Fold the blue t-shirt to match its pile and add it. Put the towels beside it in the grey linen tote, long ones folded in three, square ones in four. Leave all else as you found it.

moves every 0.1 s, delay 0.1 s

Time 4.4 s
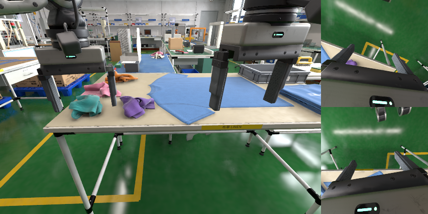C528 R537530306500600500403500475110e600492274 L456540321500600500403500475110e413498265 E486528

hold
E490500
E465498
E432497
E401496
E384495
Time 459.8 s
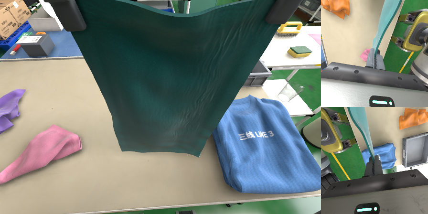C553 R530515290495599509494491599003e601483273 L476515287504600509506508401003e406473263 E497553

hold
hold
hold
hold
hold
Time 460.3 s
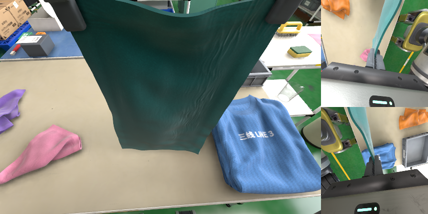C553 R530515290495599509494491599003e601483273 L476515287504600509506508401003e406473263 E497553

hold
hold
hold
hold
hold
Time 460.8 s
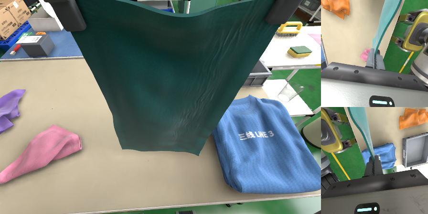C553 R530515290495599509494491599003e601483273 L476515287504600509506508401003e406473263 E497553

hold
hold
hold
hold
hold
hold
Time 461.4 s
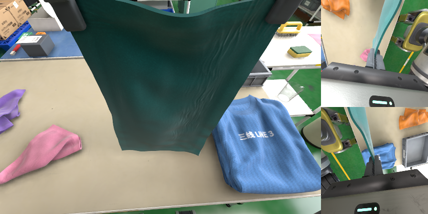C553 R530515290495599509494491599003e601483273 L476515287504600509506508401003e406473263 E497553

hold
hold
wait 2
R501502497497500499500 L500502497497500500500
R501505493493500498500 L499504493493500501500
R500506492491499498500 L499505492492500501500
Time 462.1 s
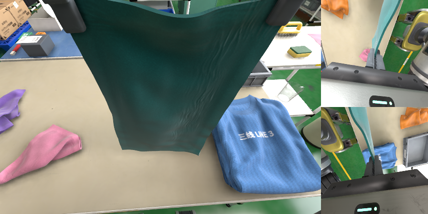C553 R530516289496600504494496600003e600483274 L476516285503600504506504400003e406473264 E497553

R500505492491499498500 L499505492492500501500
R500505492492500499500 L499505492491500501500
R500505492492500499500 L499505492491500501500e502502503
R501506492491500498500 L500506492491500501500e502502503
R501505492491500498500 L500505492491500501500e501503505
